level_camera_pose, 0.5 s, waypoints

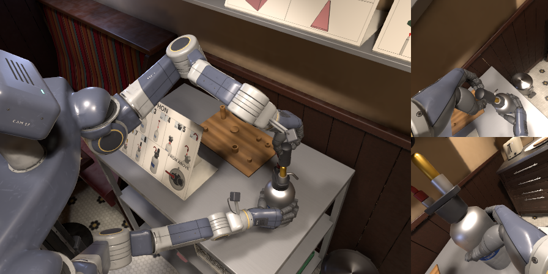R 140 929 609, 49 30 82, 86 -1 -51, 90, tips 16 -10 123, 22 95 125, 5 95 126, -11 95 122, -27 90 109. L 138 667 591, -1 100 0, -81 -1 -59, 24, tips 15 -28 124, 23 -67 125, 6 -67 125, -10 -43 55, -22 -42 51. Base. Camera 1902, -8 71 70, 99 11 0
R535732402549530582586499449090t500500500i500500500m500500500r500500500l500500500 L535667398499600500419499441024t500500500i500500500m500500500r500500500l500500500 B500500500

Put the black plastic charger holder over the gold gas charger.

R535734402548531582586500449075t496544502i499475500m500480498r499492501l499497501 L534669398501600501419501442009t501485496i499508498m500508497
